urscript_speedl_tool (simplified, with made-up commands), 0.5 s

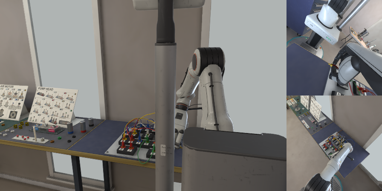R 169 545 983, -11 99 1, -37 -3 -93, 0, tips 25 51 155, 27 78 157, 9 62 97, -14 58 86, -31 57 78. Base. Camera 1477, -1 26 97, 100 2 0

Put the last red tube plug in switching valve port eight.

speedl(in_tool([-0.109, 0.009, -0.057, 0.05, -0.69, 0.05]), a=5)
rq_move(255)
set_thumb([0.001, 0.006, -0.002])
set_index([0.001, -0.006, -0.004])
set_middle([0.000, 0.000, -0.002])
set_ring([-0.001, 0.002, -0.005])
set_little([0.000, 0.000, 0.000])
set_base([0.000, 0.000, 0.000])
